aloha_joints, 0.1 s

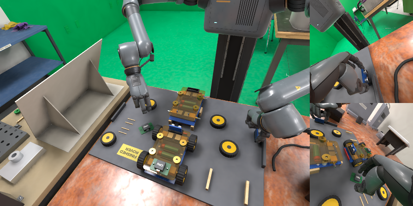R joints 76 74 -89 105 90 -31 3, 620 -187 103, 1 2 -100, 71 70 2, 33, tips 17 22 124, 26 71 125, 6 72 124, -13 41 67. L joints 60 54 -64 83 113 -100 -117, 509 226 42, -2 -1 -100, 92 40 -2, 27, tips 15 -15 123, 26 -73 125, 6 -44 68, -13 -40 60. Torso joints 592. Camera 992 161 595, -56 -45 -69, -53 84 -12
[1.043, 0.947, -1.124, 1.444, 1.970, -1.748, -2.042, 0.28, 0.015, -0.015, 0.123, 0.026, -0.073, 0.125, 0.006, -0.044, 0.068, -0.013, -0.040, 0.060, 1.331, 1.285, -1.558, 1.840, 1.567, -0.532, 0.056, 0.34, 0.017, 0.022, 0.124, 0.026, 0.071, 0.125, 0.006, 0.072, 0.124, -0.013, 0.041, 0.067, 0.592]

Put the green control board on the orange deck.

[1.043, 0.947, -1.124, 1.443, 1.970, -1.748, -2.043, 0.13, 0.019, -0.034, 0.120, 0.024, -0.055, 0.121, 0.006, -0.044, 0.066, -0.013, -0.041, 0.057, 1.332, 1.285, -1.560, 1.843, 1.560, -0.533, 0.063, 0.34, 0.016, 0.022, 0.124, 0.025, 0.072, 0.124, 0.006, 0.071, 0.124, -0.013, 0.041, 0.066, 0.592]
